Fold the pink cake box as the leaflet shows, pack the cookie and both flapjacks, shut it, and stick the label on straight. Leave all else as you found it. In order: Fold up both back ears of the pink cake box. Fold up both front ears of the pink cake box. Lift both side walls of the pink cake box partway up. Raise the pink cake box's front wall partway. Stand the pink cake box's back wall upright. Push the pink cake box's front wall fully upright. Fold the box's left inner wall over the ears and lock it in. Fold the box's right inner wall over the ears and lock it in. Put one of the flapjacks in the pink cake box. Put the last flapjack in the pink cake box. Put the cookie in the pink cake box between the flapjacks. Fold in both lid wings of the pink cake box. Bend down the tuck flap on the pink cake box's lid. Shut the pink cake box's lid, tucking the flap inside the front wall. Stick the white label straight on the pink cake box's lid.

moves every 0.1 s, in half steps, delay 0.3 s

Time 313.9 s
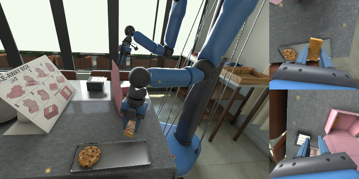C529 R481570473476595481562500422030e568545496 L510598350490599495594508466039e588543386

L495500575499540498500
L483500576499540496500
L481502580499540493500
L478502586501540492500
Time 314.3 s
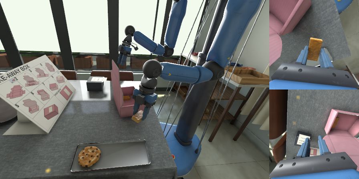C529 R481570473476595481562500422030e568545496 L515597368487599496577507437039e599544392

L471500590501540492500
L467502594501542489500
L464502588500538487500
L470502569501528489500
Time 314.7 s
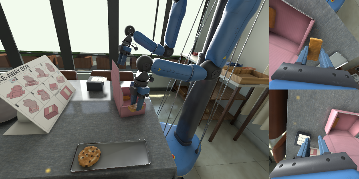C529 R481570473476595481562500422030e568545496 L509597386492600498554503416039e593544392

L480502543502518493500
L492500519
L498498504500502500500
hold
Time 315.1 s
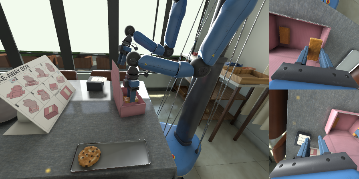C529 R480570473476595481562500422030e568545496 L503598402500600500534500406039e583542395

hold
L500546500
L500590500500500500508
L502592499
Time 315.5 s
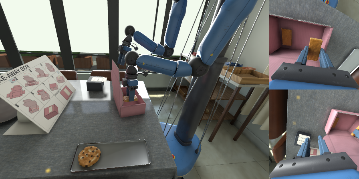C529 R481570473476595481562500422030e568545496 L503598402500600500533500406039e582542395

L500572500
L500540500
L500514500
hold
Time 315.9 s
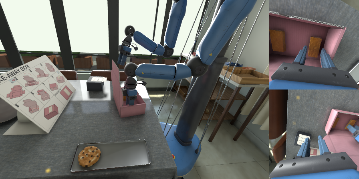C529 R481570473476595481562500422030e568545496 L503616402501600499533499406047e580542395

hold
hold
L500458500
L500414500500500500508
L500398500
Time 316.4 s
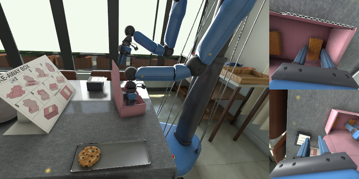C529 R481570473476595481562500422030e568545496 L503618402500600499533500406047e580542395

L502404496500500500517
L507428480500496503500
L513456457499492506519
L521472426497488510500
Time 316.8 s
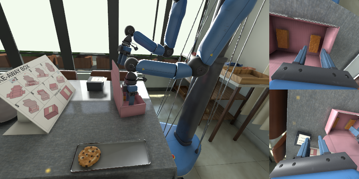C529 R481570473476595481562500422030e568545496 L502601402499600500533500406048e582542395

L526478396497484515506
L529482387495480516500
L526482389495478514505
L514478403498480507500
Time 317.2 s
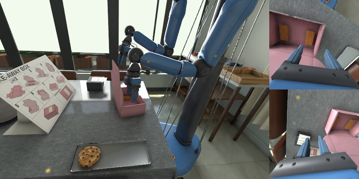C529 R481570473476595481563500422030e568545496 L506591390493600498540501408079e591544392

L499476417498482501505
L473474422502484499500
L449472424502484496505
L433470426504482495500
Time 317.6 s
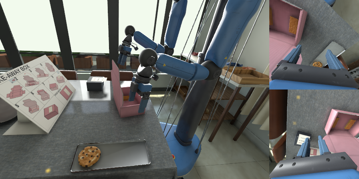C529 R481570473476595481562500422030e568545496 L510587367486599495553504415089e593544390

L424470427504482495500
L423470430504484495500
L423472433504484495500
L427474438504484495500
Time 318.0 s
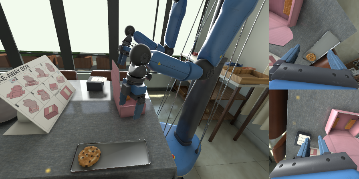C529 R481570473476595481562500422030e568545496 L498581350489599496564504423094e574539381

L428476442501486494500
L427480445502486493500
L428482449502486493500
L442484461501488494500
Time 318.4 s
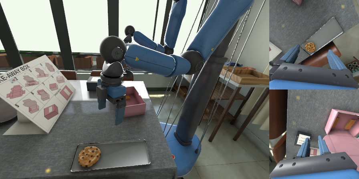C529 R481570473476595481562500422030e568545496 L482575336494600498573503431094e554526369

L459488476502492496500
L479494489
hold
hold
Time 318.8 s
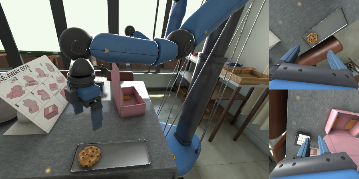C529 R481570473476595481562500422030e568545496 L468572326500600500579500439094e538508361

hold
R500500500
R500506500e500506500 L500506500e500508500
R500518500e500518500 L500518500e500518500
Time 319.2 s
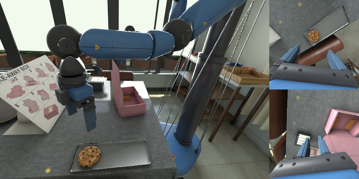C529 R481570473476595481562500422030e568545496 L466571325500600500580500439094e537507360

R500530500e500532500 L500530500e500532500
R500540500e503540500 L500540500e500540500
R500550500e506542501 L500550500e500540500
R500548500e506540501 L500550500e498540501
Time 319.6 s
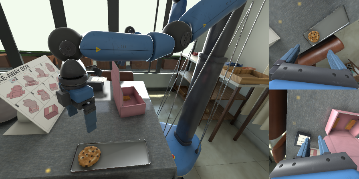C529 R481573473476595481562500422030e568548496 L466574325500600500579500439094e537511360

R500542500e503540500 L500540500e500540500
R500538500e500540500 L500536500e500540500
R503538500e500540500 L500538500e500540500
R501538502e500540500 L500540500e500540500
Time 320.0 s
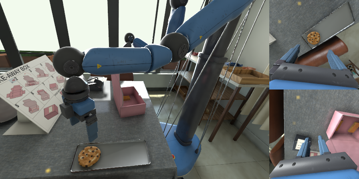C529 R481583473476595481562500422030e569557496 L466585325500600500579500439094e537520360

R500538500e500540500 L500538500e500540500
R500540500e500540500 L500540500e500540500
R500542500e503540500 L500540500e500542500
R500538500e500540500 L501538502e501542502
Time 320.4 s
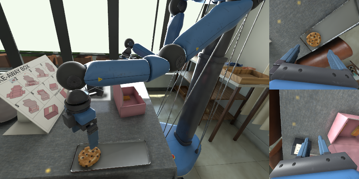C529 R481592473476595481562500422030e569566496 L466594325500600500579500439094e537529360

R500536500e500540500 L501538502e500540500
R500534500e500540500 L500536500e500540500
R500528500e497540500 L500526500e500542500
R500516500e497526500 L500514500e501528502
